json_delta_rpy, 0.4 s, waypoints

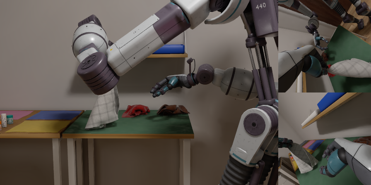R 518 -52 922, 38 78 -50, 90 -44 0, 34, tips 21 30 154, 30 85 155, 5 85 155. L 655 120 1043, 56 -33 -76, 64 75 15, 0, tips 19 -51 154, 30 -65 156, 5 -63 155. Base. Camera -784 1398 1202, 69 -71 -14, -72 -70 -1

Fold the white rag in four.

{"right": {"position": {"x": -0.2, "y": -0.2, "z": -0.1}, "thumb": {"thumb_x": 0.0, "thumb_y": -0.1, "thumb_z": 0.0}, "index": {"index_x": 0.0, "index_y": -0.7, "index_z": 0.0}}, "left": {"position": {"x": -36.2, "y": -42.2, "z": -5.3}, "rotation": {"roll": 2.6, "pitch": -4.6, "yaw": 3.9}, "thumb": {"thumb_x": 4.4, "thumb_y": -21.8, "thumb_z": -8.0}, "index": {"index_x": -0.8, "index_y": 14.9, "index_z": -6.2}, "middle": {"middle_x": 1.4, "middle_y": 7.5, "middle_z": -3.9}}, "base": {"forward": 0.2, "left": -0.5, "turn_left": 0.0}}
